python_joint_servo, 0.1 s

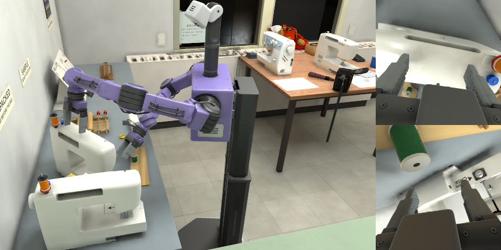R joints 51 37 92 115 0 52 57, 465 41 78, 55 57 -61, -55 80 24, 72. L joints 115 20 65 68 72 103 -114, 627 154 296, 14 17 -98, 82 -57 2, 94. Torso joints 825. Base. Camera 113 1308 973, 2 -87 -49, -100 -3 2
right.servo_j([0.897, 0.648, 1.612, 2.013, 0.005, 0.901, 0.990])
right.gripper.move(0.072)
left.servo_j([2.001, 0.356, 1.137, 1.191, 1.262, 1.804, -1.994])
left.gripper.move(0.094)
torso.move(0.825)
base.move(0.000, 0.000, 0.000)

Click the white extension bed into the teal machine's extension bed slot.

right.servo_j([0.899, 0.818, 1.671, 2.129, 0.130, 0.958, 1.065])
left.servo_j([1.966, 0.316, 1.132, 1.149, 1.251, 1.779, -1.979])
